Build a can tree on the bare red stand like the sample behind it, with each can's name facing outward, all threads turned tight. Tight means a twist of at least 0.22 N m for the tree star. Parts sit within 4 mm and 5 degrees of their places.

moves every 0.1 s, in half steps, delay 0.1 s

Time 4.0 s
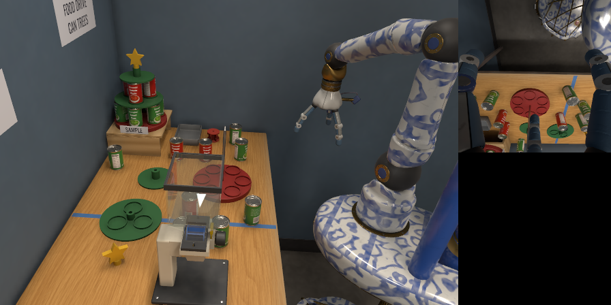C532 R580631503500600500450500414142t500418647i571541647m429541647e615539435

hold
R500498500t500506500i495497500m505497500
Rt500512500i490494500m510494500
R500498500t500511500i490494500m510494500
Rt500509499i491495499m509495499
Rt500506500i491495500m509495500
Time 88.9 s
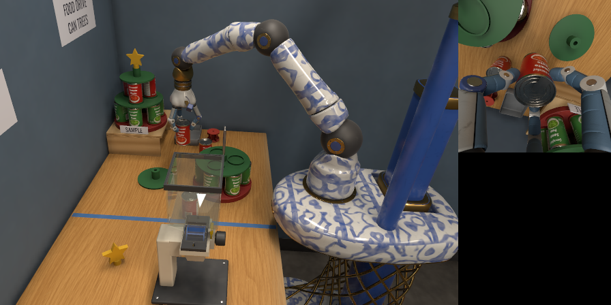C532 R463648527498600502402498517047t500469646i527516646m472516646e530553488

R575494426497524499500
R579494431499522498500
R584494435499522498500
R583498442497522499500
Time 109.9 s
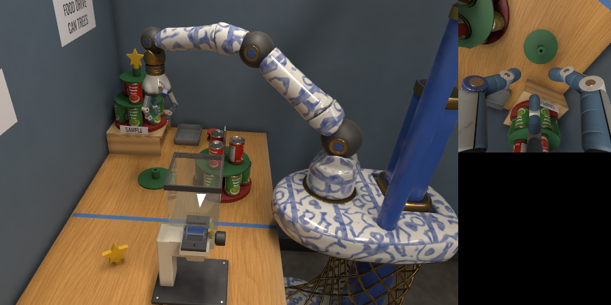C532 R441632513501600500400501506045t500469646i527516646m474515646e519562484

R479594502
R495604503
R501604502
R500604500
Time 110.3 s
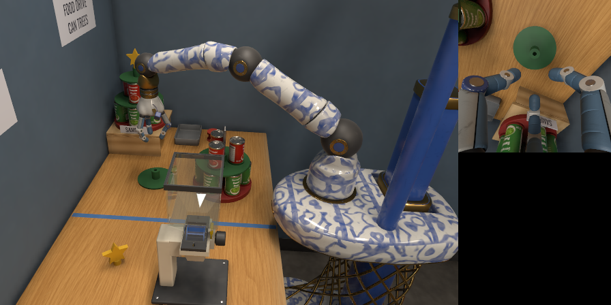C532 R437653513501600500400501506045t500469646i527516646m474515646e512573486

R500604500
R500594500
R500574500
R500546500
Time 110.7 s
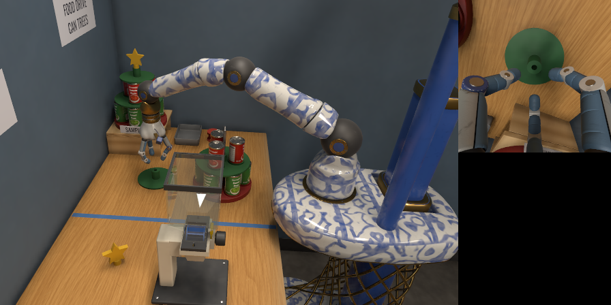C532 R437674513501600500400501507045t500469646i527516646m474515646e509581487

R502520499
hold
hold
hold
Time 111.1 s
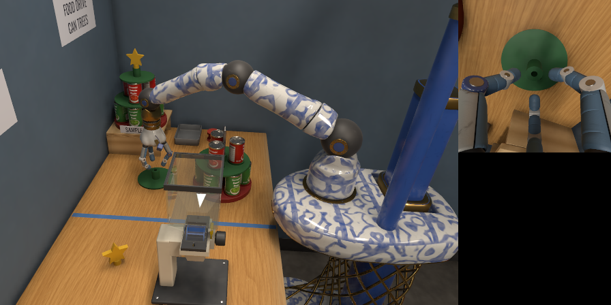C532 R437679513500600500400500507045t500469646i527516646m474515646e508584487

R501524502
R501546502
R499554503
R500548500
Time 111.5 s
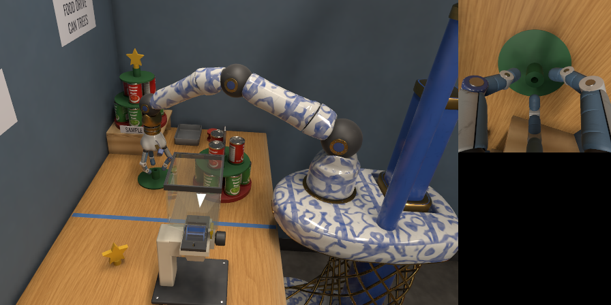C532 R437685513500600500400500507045t500469646i527516646m474515646e507586488

R500528500
R500508500
hold
Rt500502500i498499500m502499500
Rt500508500i493496500m507496500
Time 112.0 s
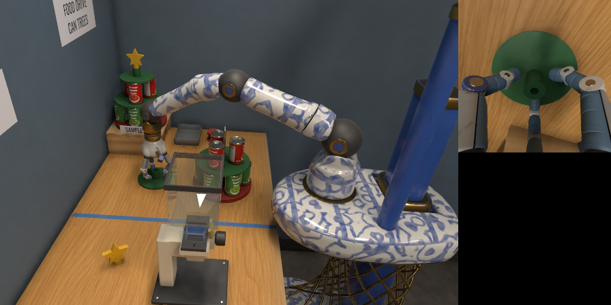C532 R437690513500600500400500507045t500469646i527516646m474515646e506590488

Rt500512500i490494500m510494500
Rt500512500i490494500m510494500
Rt500510500i490494500m509495500
Rt500502499i497498498m504498498
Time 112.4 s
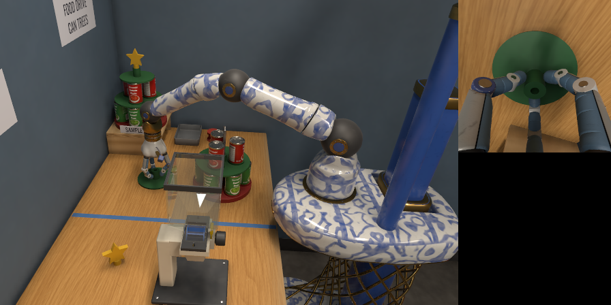C532 R437690513500600500400500507027t500479647i519511647m481511647e506590488

Rt500506496i491494494m510494494
Rt500511493i485491490m516490489
Rm515491491
Ri486493492m513492492
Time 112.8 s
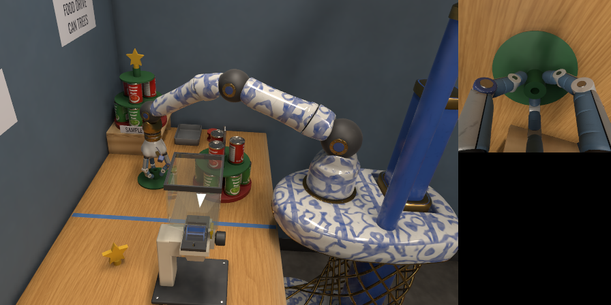C532 R437690513500600500400500507025t500480646i518510646m483510646e506590488

hold
hold
R500468500i486493493m513492493
R502434499
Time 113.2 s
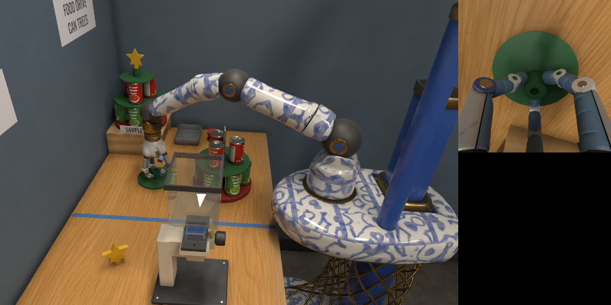C532 R437690513500600500400500507024t500480646i518510645m483510645e506590488

R502410499
R500398500
R500390500
R502390499
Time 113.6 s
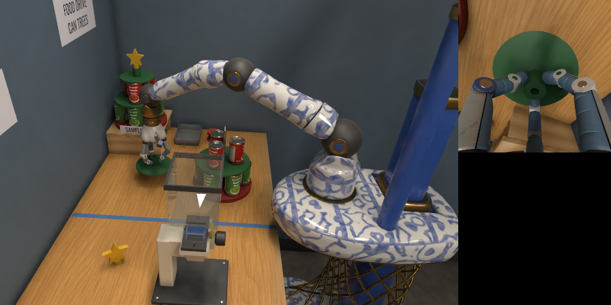C532 R437672513500600500400500506024t500480646i518510645m483510645e509580487

R500392500
R500392500
R504392500
R513394500
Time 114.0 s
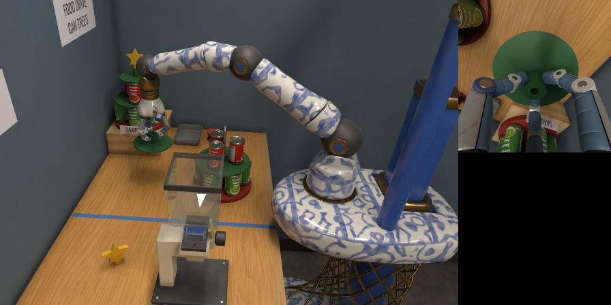C532 R437648513500600500400500506024t500480646i518510645m483510645e513571485

R535404498
R561420496497500499500
R585448495
R603474495i486494493m512491493
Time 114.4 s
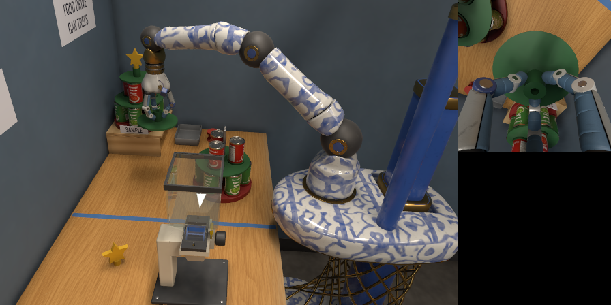C532 R444627513500600500400500506024t500480646i518510645m483510645e521560483

R609492494
R611498493
R611500493499502498500
R611500493
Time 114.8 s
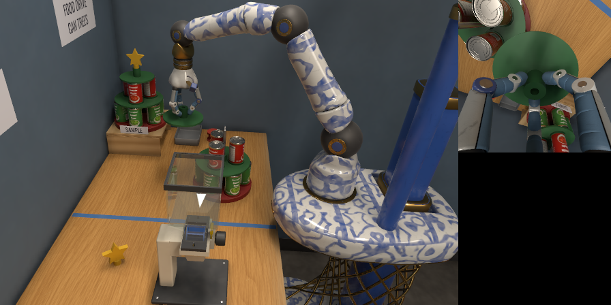C532 R467624512499600500400499506024t500480646i518510645m482510646e540542479

R609500494
R605502494
R587506494
R561510496
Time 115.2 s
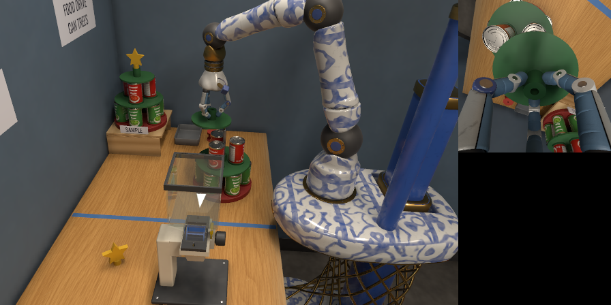C532 R491624510499600500400499507024t500480646i518510645m482510646e558533472

R530508498
hold
hold
R500500500
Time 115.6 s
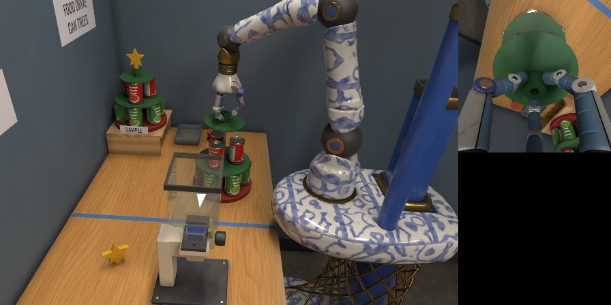C532 R499625510500600500400500507024t500480646i518510645m482510646e564532469

hold
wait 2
R500502500
hold
Ri487493494
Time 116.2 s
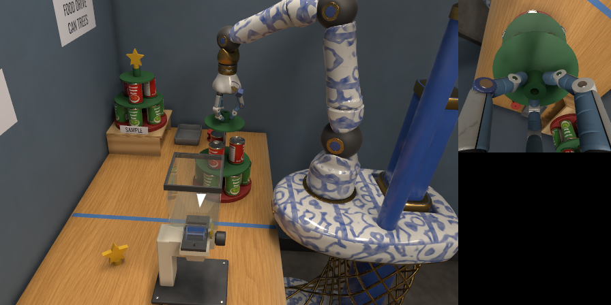C532 R499626510500600499400500507024t500480646i518510645m482510646e563532469

R501498502
hold
R500500500502500499500
R501504497503500496500
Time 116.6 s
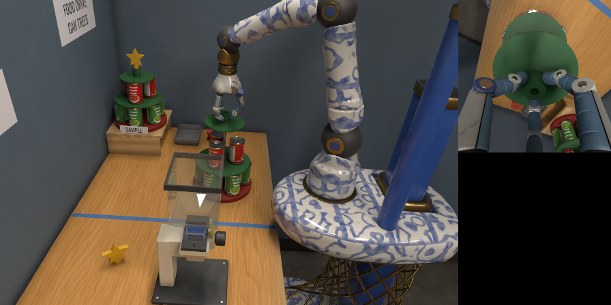C532 R499626510500600500400500507024t500480646i518510645m482510646e563532469

R501508497
R500510500
R500510500
R500508500
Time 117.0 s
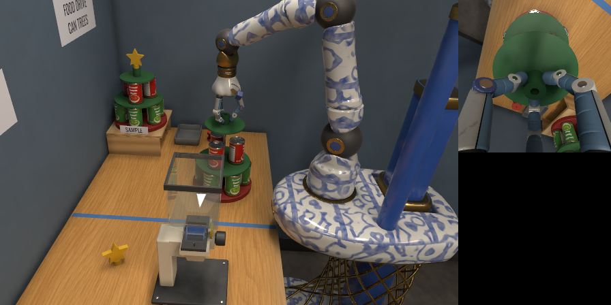C532 R500628510502600501400502507024t500480646i518510645m482510646e562532470

R500508500
R500510500
R500510500
R500508500
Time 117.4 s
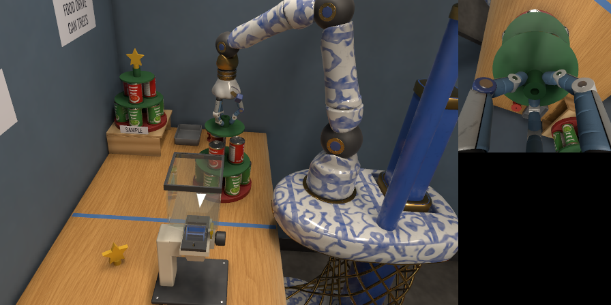C532 R499630510502600501400502507024t500480646i518510645m482510646e562532470

R500508500
R500510500
R500508500
hold
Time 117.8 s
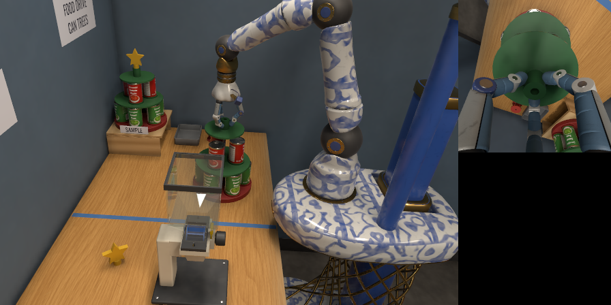C532 R499632510502600501400502507024t500480646i518510645m482510646e561532471

hold
hold
R500514500
R500530500
R500536500
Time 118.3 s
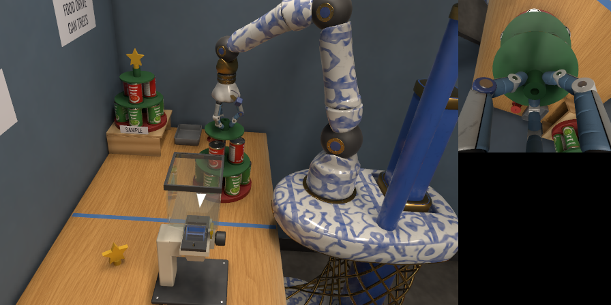C532 R500634510502600501400502507024t500480646i518510645m482510646e560533471

R500534500
R500524500
R500514500
Rt500511494i488492494
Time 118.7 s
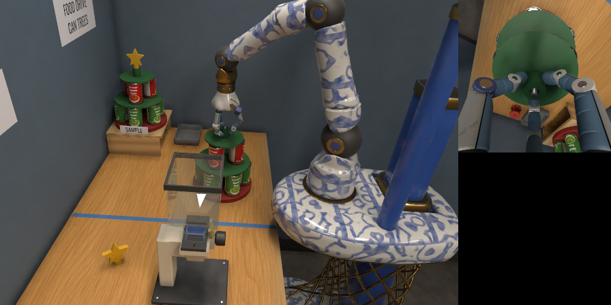C532 R500641510502600500400502507024t500480646i518510645m482510646e557534473

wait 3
Rt500509497i490495496m510494496
Rt500503499i497498499m503498499
Rt500499500i501500500m499500500
Rt500499500i501501500m499500500
Rt500498500i501501500m499501500
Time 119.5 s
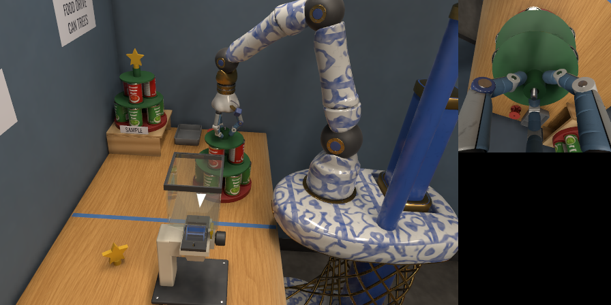C532 R499641510502600501400502507028t500478646i520511646m481510646e557534473

Rt500498500i502501500m498501500
Rt500495500i504502500m495503500
Rt500495500i504503500m495503500
hold
Rt500497501i502502501
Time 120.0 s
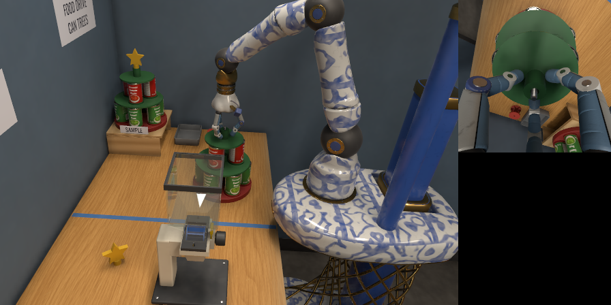C532 R500641510502600501400502507037t500473646i523513646m477513646e557534473

R500496500
R500472500
R497448495500498500500t500503500i498499500m502499500
R484448472499492503500t500503499i496498499
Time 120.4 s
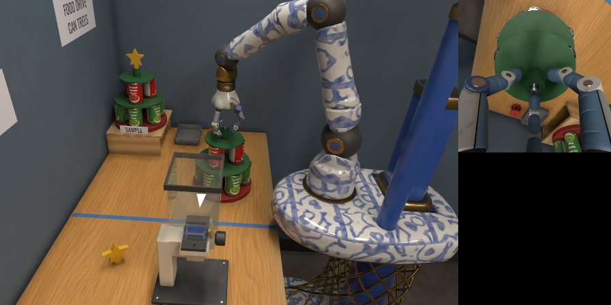C532 R499637509502600501400502507041t500471647i525514647m476514646e558533472

R467464449497484504500t500508498i491495497m508496498
R457494432498480505500t500502500i498499500m501500500
R450522424496478506500t500505499i495497498m506497498
R448536421495476507500t500497501i504502501m497502501
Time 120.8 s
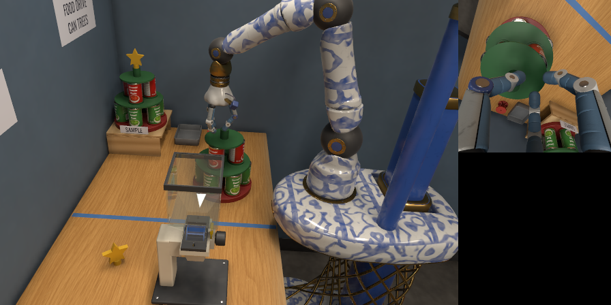C532 R492632498498600500400498494030t500477646i519511645m480512645e560532469

R448538421496476509500i503502501
R449538423497476508500
R449536423497476508500i502501501
R448536421496476511500
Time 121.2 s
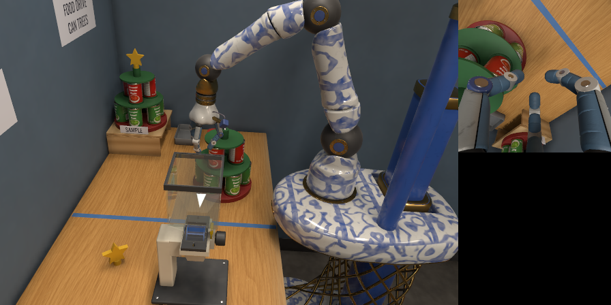C532 R481641480494600496403493476035t500474646i522513646m478513646e554534468

R448536421496476511500
R448536421498476510500
R449536423498476510500
R449536423498476510500
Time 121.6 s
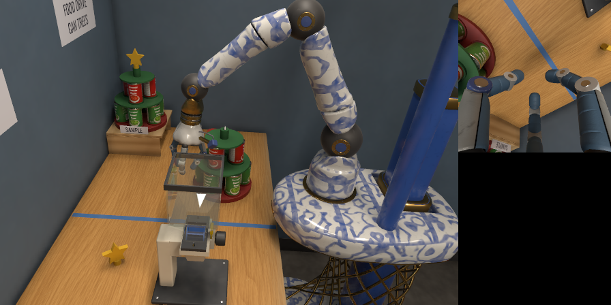C532 R469649462488599493410486459036t500474647i522513646m477513646e544538467

R450536424498476510500
R458530436500480509500
R469522453499486507500
R485510474498492505500
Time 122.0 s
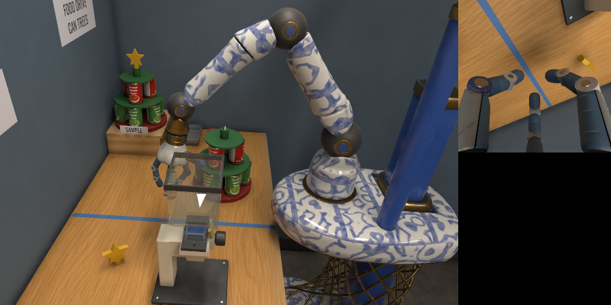C532 R459656447484598490418481445036t500474647i522513646m477513646e534543464

R494502492
R500500500
hold
hold
B500494500
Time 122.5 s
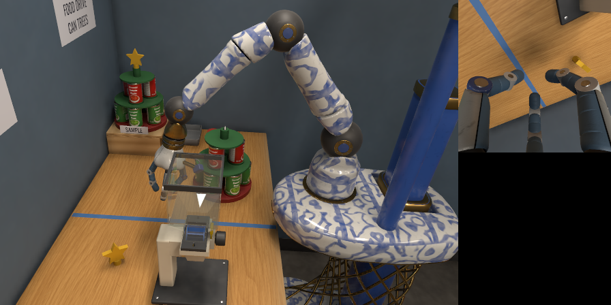C532 R458657445482598489420479444036t500474647i522513646m477513646e532545463

B500484500
B501472501
B501462501
B501455501
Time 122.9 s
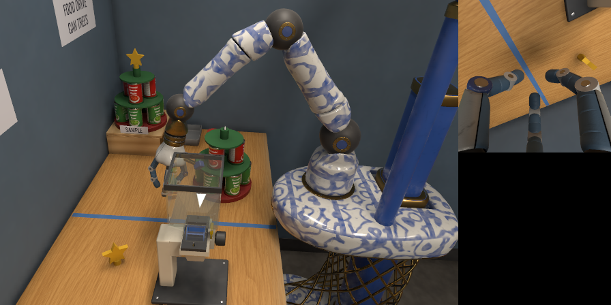C532 R458657451482598489420479444036t500474647i522513646m477513646e532545469

B501450501
B501448501
B501448501
B501451500
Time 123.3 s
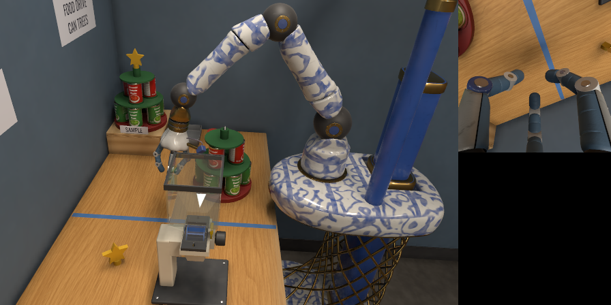C532 R458657472482598489420479444036t500474647i522513646m477513646e532545491

B501457500
B501465501
B501475501
B500486500
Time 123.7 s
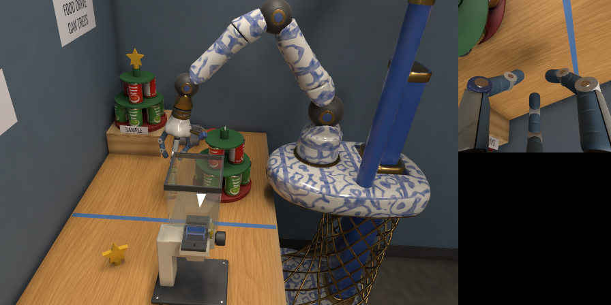C532 R458657491482598489420479443036t500474647i522513646m477513646e532545510

hold
hold
hold
hold
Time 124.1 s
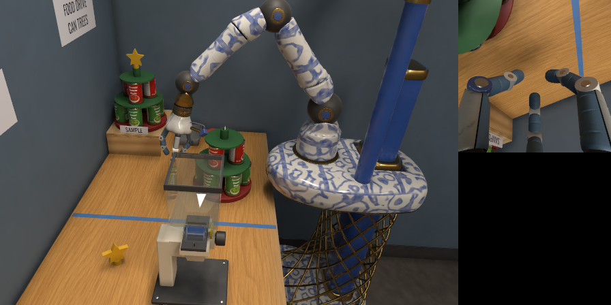C532 R458657494482598489420479443036t500474647i522513646m477513646e532545513

hold
hold
R490506471501496502500
R478512439500490504500
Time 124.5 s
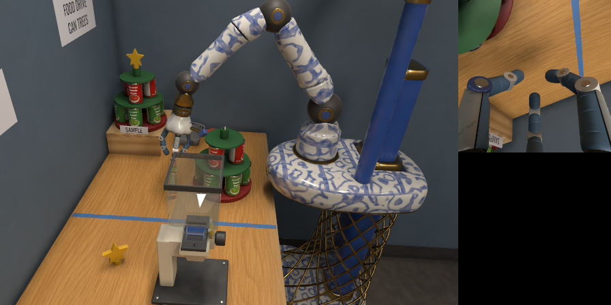C532 R458657494482598489420479443036t500474647i522513646m477513646e532545513

R469516417500488504500
R465518405499486507500
R464520399500484509500
R463520397500484509500
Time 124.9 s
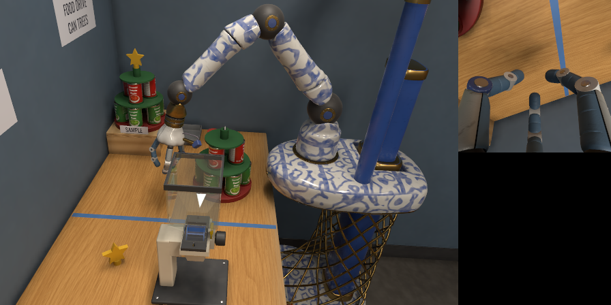C532 R452661478480597488426477437036t500474647i522513646m477513646e526549506

R463518397500484509500
R463518397500484509500
R464520399502484508500
R463520397499486507500
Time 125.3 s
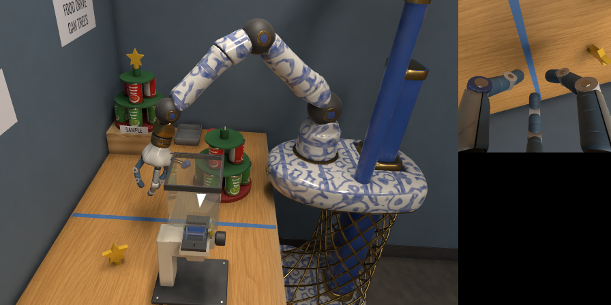C532 R444665455476596486436473428036t500474647i522513646m477513646e519558495

R462520398500486509500
R463520400500484509500
R464520399500484509500
R464518402500484509500
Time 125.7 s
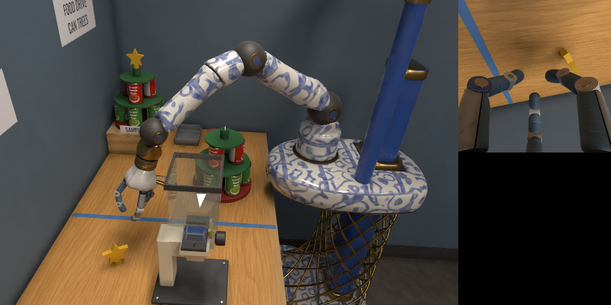C532 R436670433473595484446471421036t500474647i522513646m477513646e513570482

R470514414500488509500
R476512436502490508500
R487506466
R495502489
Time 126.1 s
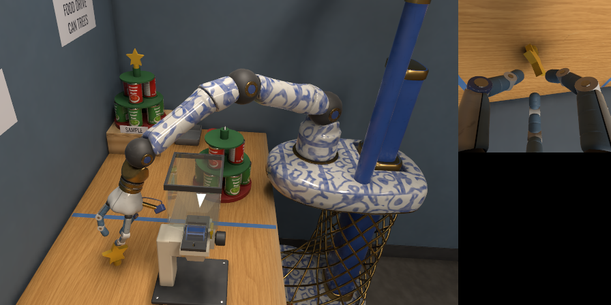C532 R430673414470594482455470416036t500474647i522513646m477513646e510586471

hold
R498498501498500501500
R500502500
R500524504498502501500
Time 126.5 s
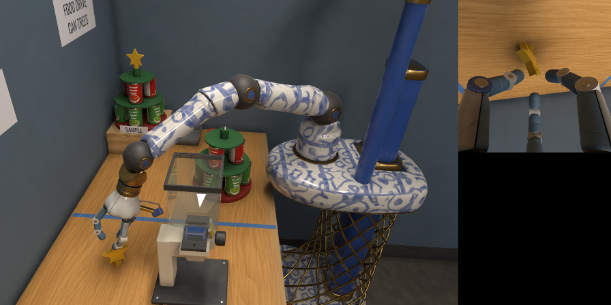C532 R429674413470594482456469416036t500474647i522513646m477513646e510588470

R499548507
R498556505
R498550501
R500528500
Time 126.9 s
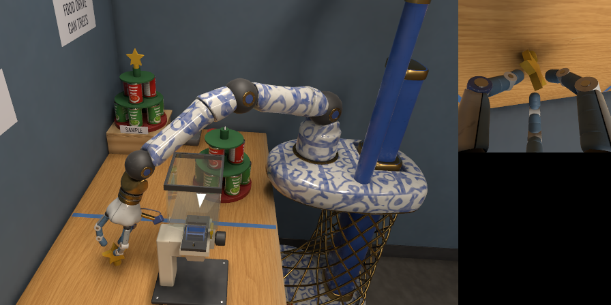C532 R429682414469593482455469416036t500474647i522513646m477513646e509591470

R502510499
R500500500
Rt500503500i498499500m501499500
Rt500508500i493496500m506496500
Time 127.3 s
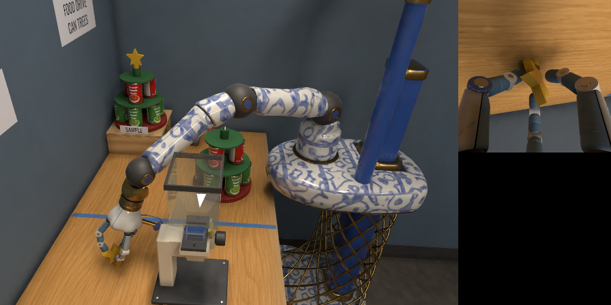C532 R429686413469593481455468416036t500474647i522513646m477513646e508594469

Rt500511500i490494500m509494500
Rt500505500i494496500m509495500
Rt500505500i495497500m504498500
Rt500501500i498499500
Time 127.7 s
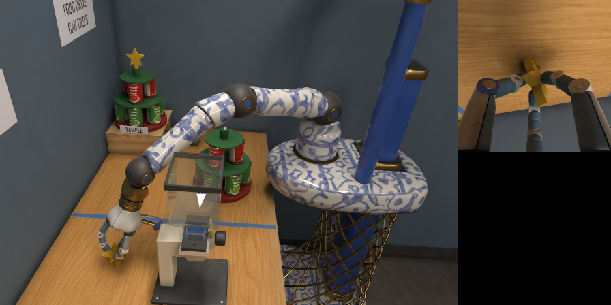C532 R429686414469593481455468416019t500483647i515509647m484509647e508594469

Rt500505498i494497497m503498498
Rt500507497i490494495m508496496
Rt500506497i491494495
Rt500506498i491494495
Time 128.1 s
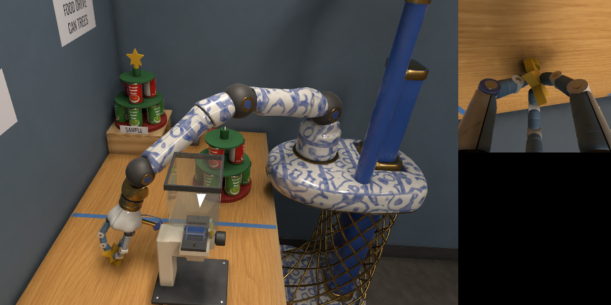C532 R429686414469593481455469416015t500485646i514509647m486507646e508594469

Rm505500498
hold
Rt500504498m505501498
R501494502
